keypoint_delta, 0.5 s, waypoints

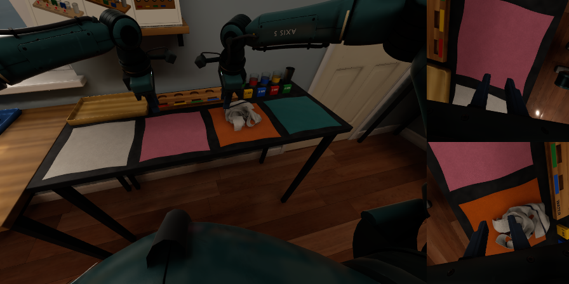R 40 290 480, -7 97 23, -14 -24 96, 34. L -183 277 432, 2 98 21, 24 20 -95, 26. Base. Head -12 46. Camera 440, 0 72 70, 100 0 0

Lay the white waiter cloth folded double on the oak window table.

R567537489511499520533491519 L500500500 B500500500
